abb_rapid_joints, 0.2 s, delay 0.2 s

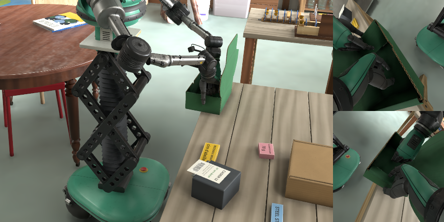R joints 52 46 -77 97 79 -55 -40, 409 -108 854, -1 -16 -99, 10 98 -16, 18, tips 15 31 125, 15 86 125, 6 43 72, -10 40 66, -21 39 60. L joints 39 30 -64 92 56 -66 -46, 415 47 823, 15 25 -96, 5 96 26, 15, tips 15 -26 125, 15 -68 125, 7 -44 74, -10 -40 66, -22 -39 59. Torso joints 358. Base. Camera 608 -1784 1710, -18 86 -48, 97 23 3
T_ROB_R: MoveAbsJ [52.5,46.0,-76.8,96.9,79.1,-55.2,-40.5], vmax, fine, tool0;
T_ROB_R: g_MoveTo 18.4;
T_ROB_R: Set_thumb [15.1,31.4,124.6];
T_ROB_R: Set_index [15.0,86.4,125.4];
T_ROB_R: Set_middle [6.4,43.3,72.1];
T_ROB_R: Set_ring [-9.5,40.1,65.9];
T_ROB_R: Set_little [-21.0,38.6,59.6];
T_ROB_L: MoveAbsJ [39.4,30.0,-63.9,92.0,56.3,-65.5,-45.9], vmax, fine, tool0;
T_ROB_L: g_MoveTo 14.8;
T_ROB_L: Set_thumb [15.1,-26.0,124.6];
T_ROB_L: Set_index [14.9,-67.6,125.4];
T_ROB_L: Set_middle [6.5,-43.9,74.2];
T_ROB_L: Set_ring [-9.9,-40.1,65.9];
T_ROB_L: Set_little [-21.7,-38.7,59.2];
Set_torso [358.2];
Set_base [0.0,0.0,0.0];

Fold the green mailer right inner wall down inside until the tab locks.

T_ROB_R: MoveAbsJ [52.2,45.9,-77.0,96.3,79.4,-55.2,-41.0], vmax, fine, tool0;
T_ROB_R: g_MoveTo 12.7;
T_ROB_R: Set_thumb [15.1,35.9,124.6];
T_ROB_R: Set_index [15.0,82.4,125.4];
T_ROB_R: Set_middle [6.3,43.2,74.6];
T_ROB_R: Set_ring [-9.6,40.2,66.1];
T_ROB_R: Set_little [-20.7,38.6,59.7];
T_ROB_L: MoveAbsJ [39.4,29.7,-64.2,91.2,56.1,-65.6,-46.1], vmax, fine, tool0;
T_ROB_L: g_MoveTo 18.8;
T_ROB_L: Set_thumb [15.0,-26.0,124.6];
T_ROB_L: Set_index [14.1,-74.8,126.7];
T_ROB_L: Set_middle [6.5,-44.0,74.2];
T_ROB_L: Set_ring [-9.9,-40.4,66.1];
T_ROB_L: Set_little [-21.3,-39.0,58.6];
Set_base [0.1,0.0,0.0];
